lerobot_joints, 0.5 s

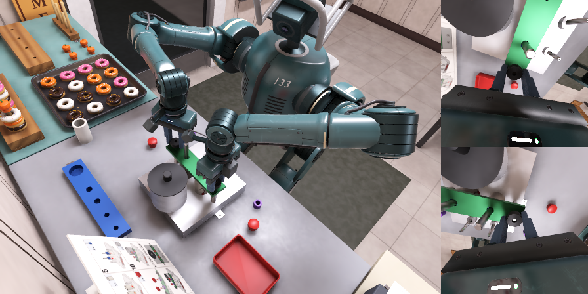R joints 107 22 -90 98 -73 94 -132, 422 -39 137, -1 0 -100, 47 -88 0, 30. L joints 137 30 -128 107 -53 71 157, 418 137 137, 0 0 -100, -99 -17 0, 31. Torso joints 259. Base. Camera 716 426 771, -46 -45 -76, -76 64 8
{"right_j1.pos": 107.0, "right_j2.pos": 21.8, "right_j3.pos": -90.3, "right_j4.pos": 97.5, "right_j5.pos": -73.3, "right_j6.pos": 93.9, "right_j7.pos": -131.7, "right_grip.pos": 27, "left_j1.pos": 137.3, "left_j2.pos": 30.2, "left_j3.pos": -128.4, "left_j4.pos": 107.3, "left_j5.pos": -53.3, "left_j6.pos": 71.4, "left_j7.pos": 156.9, "left_grip.pos": 28, "t1.pos": 258.6, "forward.pos": 0.0, "left.pos": 0.0, "turn_left.pos": 0.0}

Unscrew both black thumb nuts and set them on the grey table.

{"right_j1.pos": 107.0, "right_j2.pos": 21.7, "right_j3.pos": -90.4, "right_j4.pos": 97.4, "right_j5.pos": -73.3, "right_j6.pos": 93.8, "right_j7.pos": -129.7, "right_grip.pos": 36, "left_j1.pos": 137.0, "left_j2.pos": 30.4, "left_j3.pos": -128.0, "left_j4.pos": 107.3, "left_j5.pos": -53.7, "left_j6.pos": 71.6, "left_j7.pos": 155.3, "left_grip.pos": 42, "t1.pos": 258.7, "forward.pos": -0.1, "left.pos": -0.1, "turn_left.pos": 0.0}
